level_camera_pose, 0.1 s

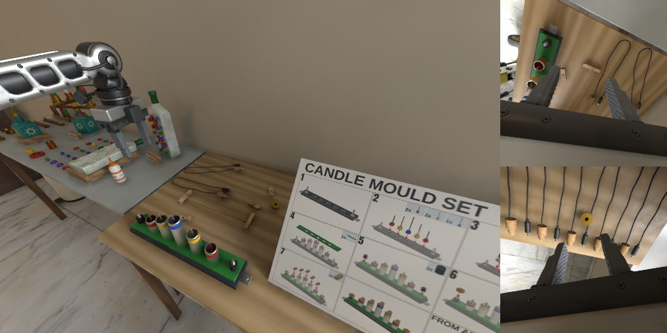R 732 319 -132, 0 100 1, 100 0 3, 47. L -317 237 433, 0 100 0, 25 0 97, 64. Base. Camera 1246, 0 58 82, 100 0 0
R683580217500600501600500503047 L421559358500600500525500597064 B500500500

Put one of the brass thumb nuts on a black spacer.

R684590216500600500600500503047
